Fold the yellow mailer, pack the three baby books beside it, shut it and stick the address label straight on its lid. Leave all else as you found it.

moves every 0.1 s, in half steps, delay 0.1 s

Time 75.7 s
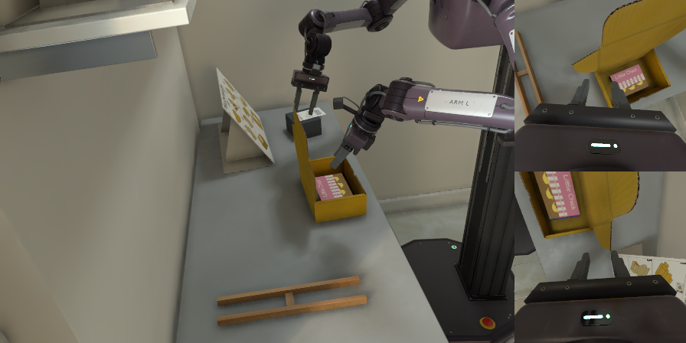C533 R516655569470594481405469495040e589600634 L531658495448583521543504590040e617595419

R490520494504494500500 L478488462470588508500
R496522498 L480488462470586510500
R496522496 L480494466472582510500
R496524496 L478518484480558506500
R496524498 L476542504490530504500
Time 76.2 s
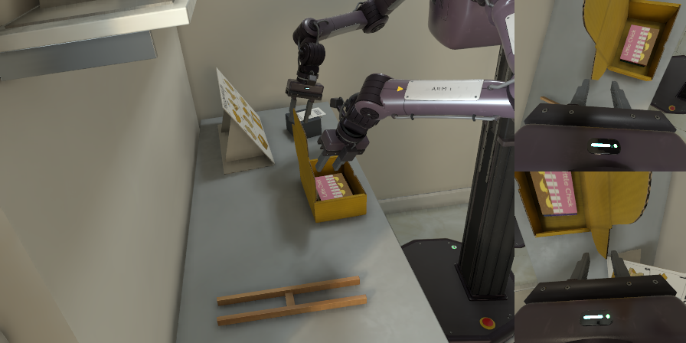C533 R512661566471594483405469489040e586601630 L525656484464587533592528525040e607584413

R496524498 L480554516496512502500
R498522498498500500460 L486550520498502500460
R510516500 L502532516
R522508502500500498500 L520514510500500498500
R530506504502500496500 L530508506500500496500
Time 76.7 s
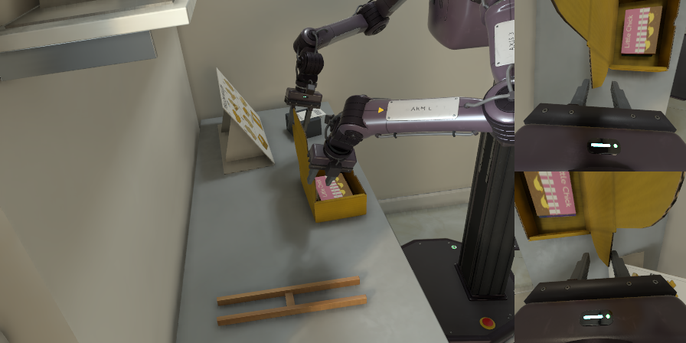C533 R511668565472594482405470489040e587602629 L520668487468588534595530511040e602593419

R530508504502500496500 L528506504500500496500
R518506504 L516504502
R504504502500500498500
hold
hold
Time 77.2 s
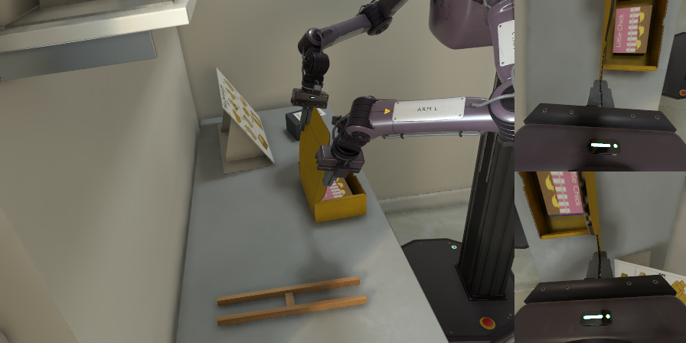C533 R516669566474595483405472489002e588603630 L525670487470589534596528511002e604592418

hold
hold
R508504502494516500500 L508502504504484502500
R514508502490532500500 L516504506510466502500
R522510500486548500500 L526506510514450502500
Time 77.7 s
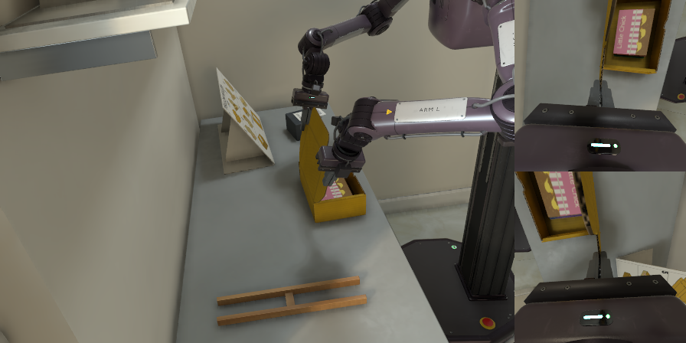C533 R517669566474595483404473497002e589603630 L526670488468588534594527519002e605592418

R528510496480564498500 L530508514518436502500
R530512492478574496500 L530508522520428502500
R530510486478576496500 L528506528522424502500
R530510482478578496500 L524506532522422502500
R528508478478578496500 L520504534524422502500
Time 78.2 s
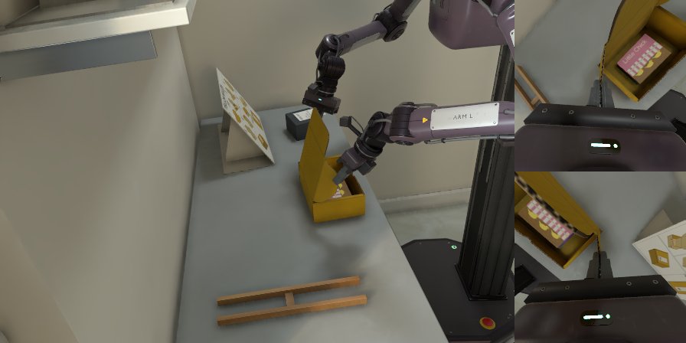C533 R524671564464592486423479560002e601610630 L533672492446582521561521576002e620595418

R524508474478574496500 L516504536522424502500
R518506474478572498500 L510502536522428502500e505566572
R514506474480568498500 L508502534520432502500e485562576
R512506474480562500500 L504502532518438504500
R512510480484548508500 L508504526514452510500
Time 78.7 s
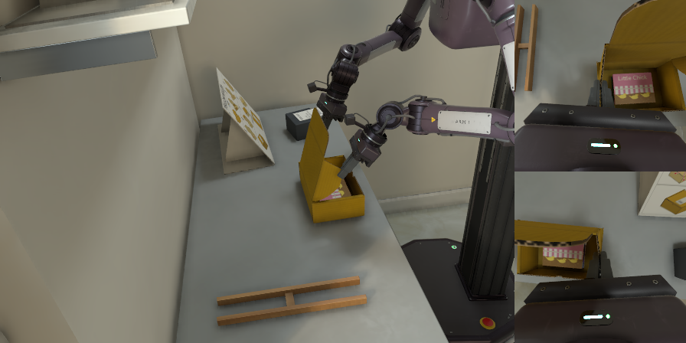C533 R528672557459591494480497598002e611617623 L536673501438578496497503600002e625611436

R514512488488530514500 L512508518508470516500
R518518496490514522500e473462554 L516514512502486522500
R522524500494502528500e465456552 L520520506498498528500
R526530504496498532500 L522526502494502530500
R524532504496498534500 L522528502494502532500
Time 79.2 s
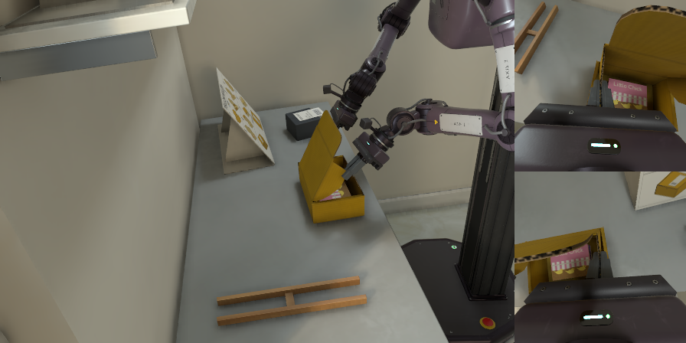C533 R532677554441580495498505600002e606609634 L539678504424564487479495598002e625618447

R522536506498498534500 L520532502494502536500
R520538506498498536500 L516534502494502538500
R516538504498498536500 L514532500494502536500e521516554
R514534504498500530500 L512528500494500530500e521514558
R510524504498500522516 L510520500496500520500e515510548
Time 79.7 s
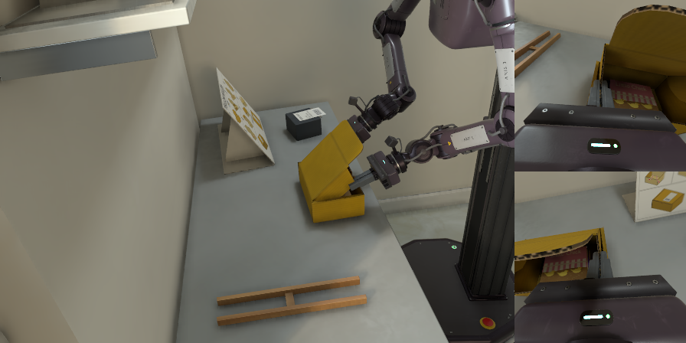C533 R537685555416554491494506600002e600610629 L543687504406532486483494598002e630622457

R506514504500500512500 L506510500498502510500e510504528
R502508502502500504500 L504506500498502502500e508500510
L502502500500500500500
hold
hold
R502498500
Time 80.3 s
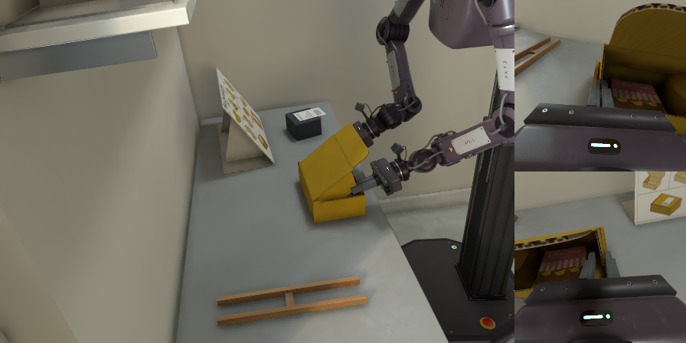C533 R537688556412547491493505600018e602614624 L544690504404525487485495599002e632623464

hold
hold
R548482505506496500500
R594466509512492498500
R610456505508494492500e568502533
R600446499504498488482e592504533
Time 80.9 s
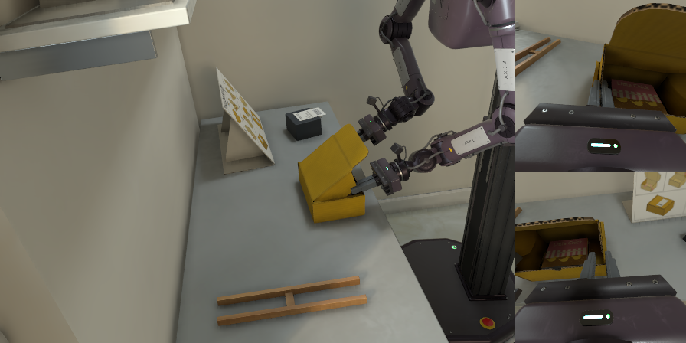C533 R550684557413549490489501599018e605613627 L544690504404525486485495599002e632623464

R570426487504500482500e584500525
R534410474504500478500e566500509
R494412464504500476500e550512483
R462426460502500476500e540526456
R430456461502500482500e519534440
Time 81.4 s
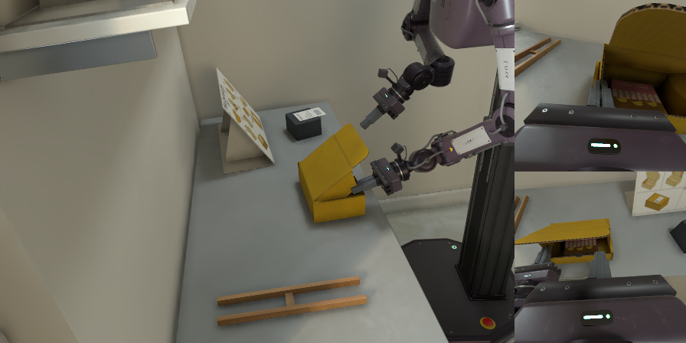C533 R560663551425566492489500599000e625614631 L544690504404525486484495599002e632623464

R416488467502500488500e485526444
R454512483
R500526494498500502500
R524536498
R526538498
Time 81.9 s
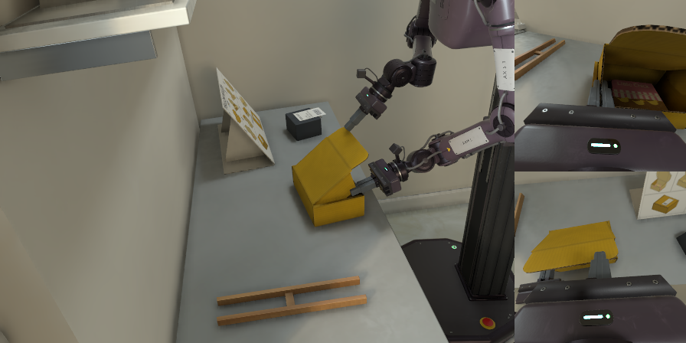C533 R549662546430571493489500599000e627619621 L543690503405525482481496598002e632623466

R520544496
R512548496
R504548496
R496544496
R490536496
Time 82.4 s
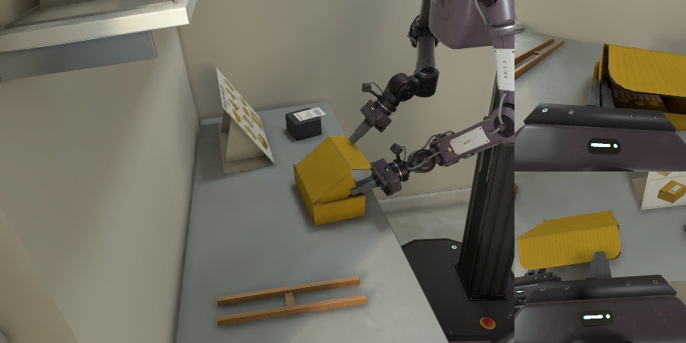C533 R552674546430571493489500599000e630619622 L544690503405525484482496598002e632623466

R488528498
R492516498
R498504500
R510486500e494498504
R518472500 L506498508502506502516
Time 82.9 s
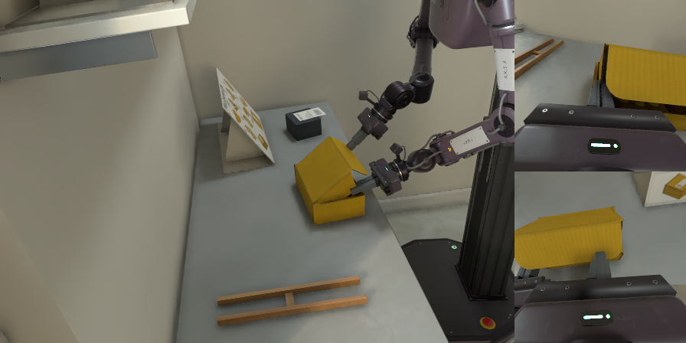C533 R550679546430571492489500599000e629619621 L544690503405525484482496598002e632623466

R516470500
R510476500
R506486500 L504498504
hold
hold
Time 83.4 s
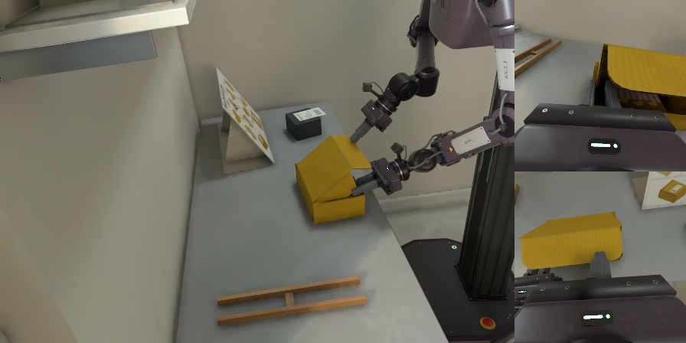C533 R553673546430571492489500599000e629619623 L544689504404525486484495599018e632623465

hold
hold
R502498500
hold
L502500500
hold
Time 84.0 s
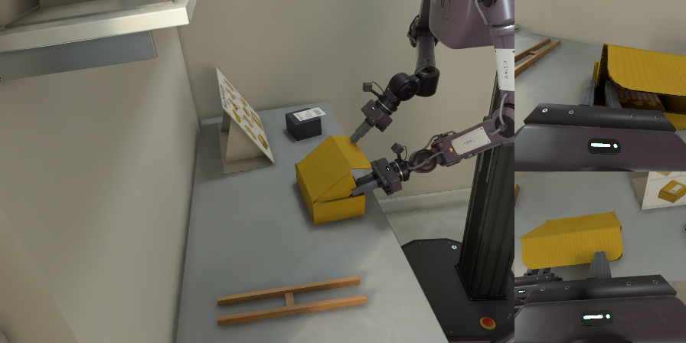C533 R553673546430571492489500599000e629619623 L544690504404524487485495599018e632623465

hold
L542486490494500498482e540488488
L576468477490500494500e578472469
L562452465496500482500e567460433
R502500500 L530442460502500470500
